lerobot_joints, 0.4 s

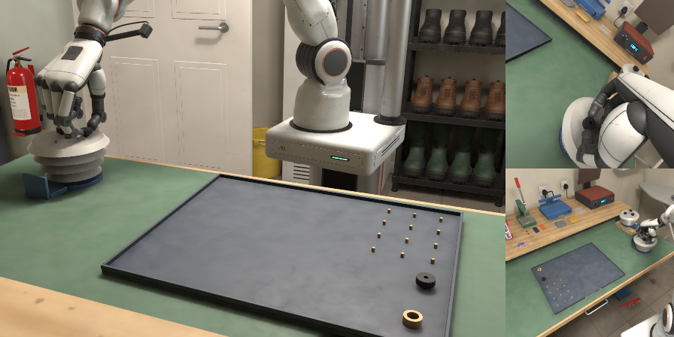R joints 38 21 97 28 49 -87, 619 -297 927, 1 0 -100, 99 16 1, 15, tips 24 40 154, 26 90 157, 9 63 99, -14 59 88, -31 58 79. Torso joints 440. Base. Camera 1359 528 1263, -81 -46 -36, -50 87 0
{"j1.pos": 38.3, "j2.pos": 21.3, "j3.pos": 96.7, "j4.pos": 28.5, "j5.pos": 49.4, "j6.pos": -87.0, "grip.pos": 11, "thumb_x.pos": 23.5, "thumb_y.pos": 40.3, "thumb_z.pos": 153.7, "index_x.pos": 26.2, "index_y.pos": 89.8, "index_z.pos": 157.3, "middle_x.pos": 9.4, "middle_y.pos": 63.2, "middle_z.pos": 98.9, "ring_x.pos": -13.7, "ring_y.pos": 58.9, "ring_z.pos": 87.9, "little_x.pos": -30.8, "little_y.pos": 58.3, "little_z.pos": 79.3, "t1.pos": 440.4, "forward.pos": 0.0, "left.pos": 0.0, "turn_left.pos": 0.0}

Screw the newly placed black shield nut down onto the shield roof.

{"j1.pos": 38.3, "j2.pos": 21.3, "j3.pos": 96.7, "j4.pos": 28.5, "j5.pos": 49.4, "j6.pos": -87.0, "grip.pos": 2, "thumb_x.pos": 6.2, "thumb_y.pos": 48.0, "thumb_z.pos": 153.8, "index_x.pos": 41.3, "index_y.pos": 81.3, "index_z.pos": 157.5, "middle_x.pos": 9.3, "middle_y.pos": 63.2, "middle_z.pos": 99.1, "ring_x.pos": -13.7, "ring_y.pos": 58.9, "ring_z.pos": 88.1, "little_x.pos": -30.1, "little_y.pos": 58.4, "little_z.pos": 78.5, "t1.pos": 440.4, "forward.pos": 0.0, "left.pos": 0.0, "turn_left.pos": 0.0}
